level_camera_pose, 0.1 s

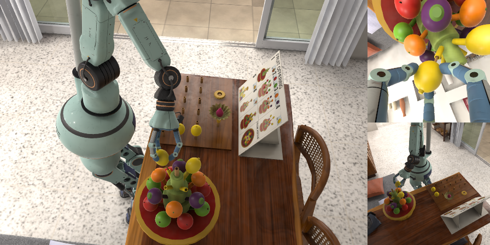R -65 903 608, -7 73 -68, 44 -59 -68, 39, tips 0 -27 146, 23 14 146, -24 15 146. Base. Camera 1997, 0 77 64, 100 -1 0
R484726402493573432544441432039t500500500i500500500m500500500 B500500500

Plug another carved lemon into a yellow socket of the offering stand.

R485728400493573432544441432024t500517493i480488490m520488491
